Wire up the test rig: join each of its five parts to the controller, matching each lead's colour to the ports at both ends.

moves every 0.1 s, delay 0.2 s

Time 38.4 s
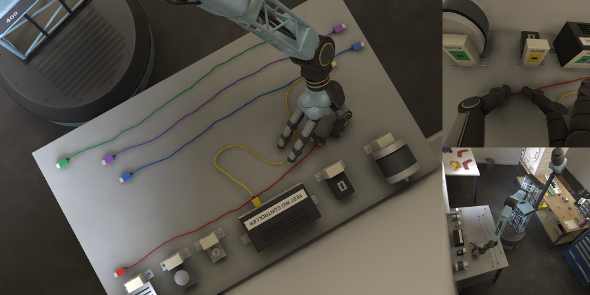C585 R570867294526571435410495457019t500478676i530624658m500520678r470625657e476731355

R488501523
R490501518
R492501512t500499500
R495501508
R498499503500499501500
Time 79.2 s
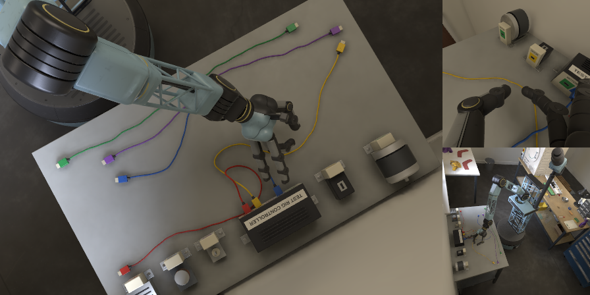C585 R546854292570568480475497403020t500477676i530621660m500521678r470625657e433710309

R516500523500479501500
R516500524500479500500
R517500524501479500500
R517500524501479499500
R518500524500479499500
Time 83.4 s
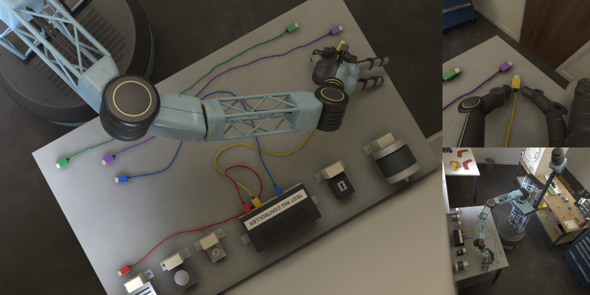C585 R581867346526572565594494468014t500480676i530621661m500517678r470625657e452783297

Rt500504500m500495500
Rt500504500m500495500
Rt500505500m500499500
Rt500505500
Rt500505500
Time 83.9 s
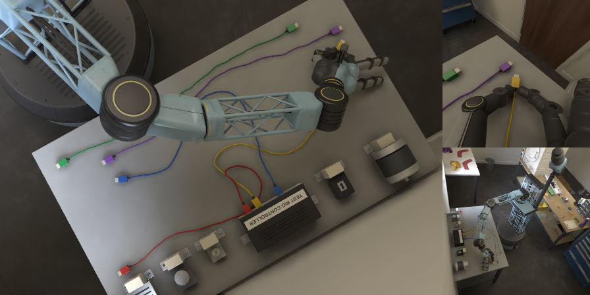C585 R581867346526572565594494468005t500484676i530621661m500512678r470625657e452783297

Rt500505500
R500501500t500505498m500491497r500499501
Rt500516492i500501499m500472486r500495504
Rt500526485i500497502m500458474r500493506
Rt500529482i500494505m500456469r500493506
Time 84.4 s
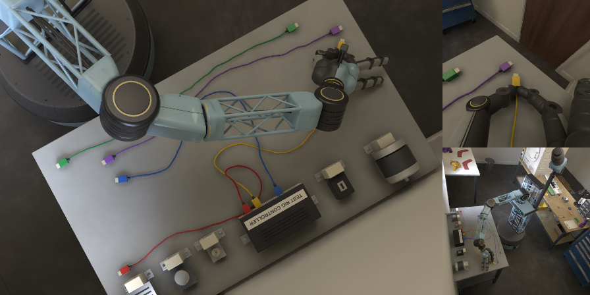C585 R581867346526572565594494468000t500490675i530620661m500509677r470623658e452783297

Ri500494505r500492506
Ri500495503m500456469r500492506
Ri500496503r500492506
Ri500496503r500492505
R500500500i500495503r500492505
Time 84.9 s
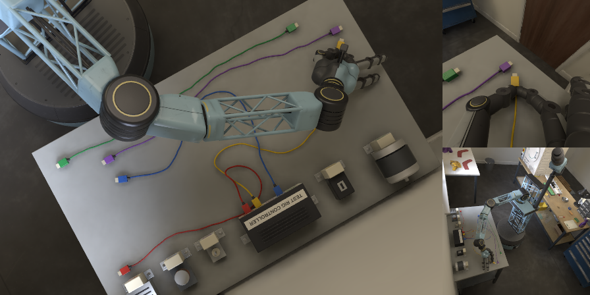C585 R581867346527572565594494468000t500490675i530610669m500509677r470614666e452783297

R500498500i500498501r500493505
R499496501500501500500r500492505
R499495501500502501500i500498501r500493504
R499492501500505501500i500496502r500498501
R500488501501508501500t500527484i500495503m500458472r500497501
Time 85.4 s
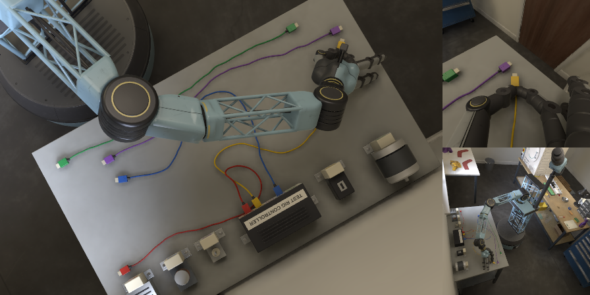C585 R581866346528572564594493466000t500490675i530607671m500509677r470604672e451782296

R498483499501511500500t500523487i500494503m500465478r500494503
R497480497500514500500t500518491i500492504m500472485r500492504
R495482494500517500500t500513494i500495502m500478489r500493503
R493485491501519500500t500515493i500497501m500476488r500496502
R491491485502519500500t500514493i500498501r500497501
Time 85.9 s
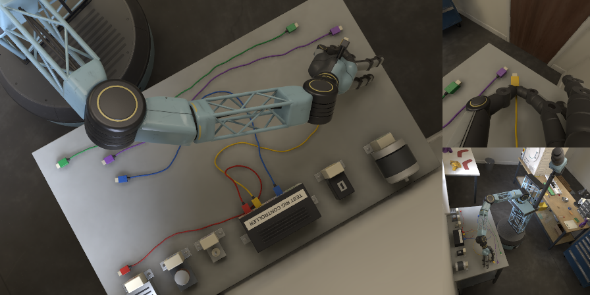C585 R580858345540572557585494448000t500490675i530597676m500509678r470596676e444769291

R491493483502520499500t500515492i500497501m500476487e480471490
R491495483501520499500t500518491m500471484r500499500
R490497482501520499500t500521488i500499500m500467480
R490498482501519500500t500524486m500463476r500501499
R490500481501519500500t500527484m500459472
